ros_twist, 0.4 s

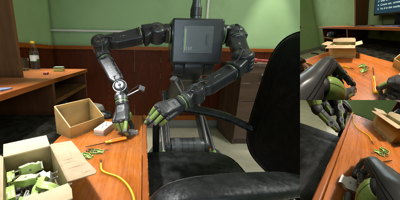R 399 -349 -2, 5 30 -95, 99 -17 0, 23, tips 16 20 106, 16 74 107, 6 43 73, -10 40 66, -21 39 59. L 495 -282 90, -14 -67 -73, -80 51 -31, 0, tips 14 -37 124, 18 -48 125, 6 -44 68, -10 -41 61, -21 -40 55. Camera 1155 -299 342, -97 4 -24, 4 100 1

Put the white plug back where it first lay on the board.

right_twist: {linear: {x: 0.002, y: 0.000, z: 0.008}, angular: {x: 0.00, y: 0.00, z: 0.00}}
right_gripper: {position: 0.017}
right_thumb: {thumb_x: 0.003, thumb_y: 0.015, thumb_z: 0.002}
right_index: {index_x: 0.001, index_y: -0.014, index_z: 0.000}
right_middle: {middle_x: 0.000, middle_y: 0.001, middle_z: -0.002}
right_ring: {ring_x: 0.000, ring_y: 0.000, ring_z: 0.000}
right_little: {little_x: 0.000, little_y: 0.000, little_z: 0.000}
left_twist: {linear: {x: 0.000, y: 0.000, z: 0.000}, angular: {x: 0.00, y: 0.00, z: 0.00}}
left_gripper: {position: 0.000}
left_thumb: {thumb_x: 0.000, thumb_y: 0.000, thumb_z: 0.000}
left_index: {index_x: 0.000, index_y: 0.000, index_z: 0.000}
left_middle: {middle_x: 0.000, middle_y: 0.000, middle_z: 0.000}
left_ring: {ring_x: 0.000, ring_y: 0.000, ring_z: 0.000}
left_little: {little_x: 0.000, little_y: 0.000, little_z: 0.000}
